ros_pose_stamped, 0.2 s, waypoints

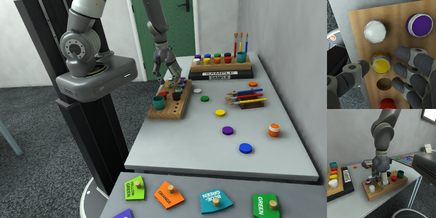R 143 354 74, 2 1 -100, 96 26 3, 40, tips 0 -32 176, 30 30 178, 0 30 178, -30 30 178. Base. Camera 827 -374 530, -61 59 -53, 75 65 -14
pose: {position: {x: 0.1430, y: 0.3538, z: 0.0743}, orientation: {x: 0.606, y: 0.795, z: 0.011, w: 0.007}}
gripper: {position: 0.0395}
thumb: {thumb_x: 0.0000, thumb_y: -0.0323, thumb_z: 0.1762}
index: {index_x: 0.0303, index_y: 0.0302, index_z: 0.1782}
middle: {middle_x: 0.0000, middle_y: 0.0305, middle_z: 0.1779}
ring: {ring_x: -0.0303, ring_y: 0.0301, ring_z: 0.1776}
base: {forward: 0.0000, left: 0.0000, turn_left: 0.000}

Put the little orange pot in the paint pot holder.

pose: {position: {x: 0.1644, y: 0.3505, z: 0.0909}, orientation: {x: 0.606, y: 0.795, z: 0.010, w: 0.007}}
gripper: {position: 0.0431}
thumb: {thumb_x: 0.0000, thumb_y: -0.0343, thumb_z: 0.1762}
index: {index_x: 0.0303, index_y: 0.0312, index_z: 0.1782}
middle: {middle_x: 0.0000, middle_y: 0.0324, middle_z: 0.1779}
ring: {ring_x: -0.0303, ring_y: 0.0312, ring_z: 0.1781}
